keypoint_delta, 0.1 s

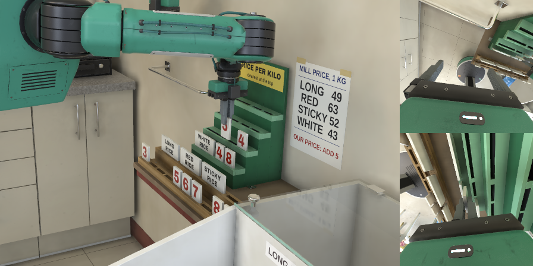R 92 489 1613, -1 100 -1, 88 1 47, 7. L -113 276 1884, 0 100 0, 62 0 -78, 110. Base. Camera 675, 1 31 95, 100 -2 0

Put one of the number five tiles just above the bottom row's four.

R511504506505499503497499499 L500500500 B500500500
